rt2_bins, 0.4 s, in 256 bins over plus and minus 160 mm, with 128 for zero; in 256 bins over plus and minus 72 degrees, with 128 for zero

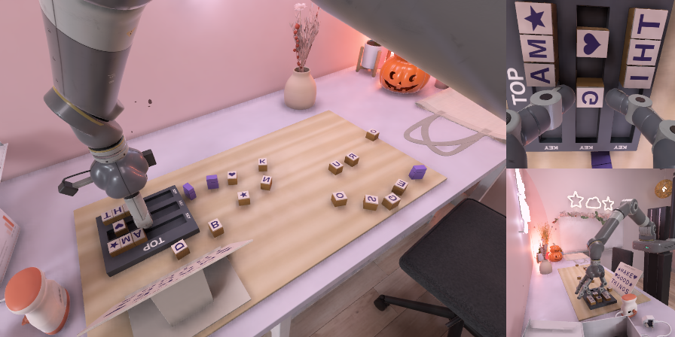R 716 191 51, 5 0 -100, 99 -12 5, 31, tips 0 -28 176, 30 108 170, 0 26 179, -30 108 169. Base. Camera 244 214 510, 61 -44 -66, -62 -78 -5

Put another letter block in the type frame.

0 122 119 141 128 128 124 203 128 128 128 128 138 120 128 128 128 128 139 120 128 128 128
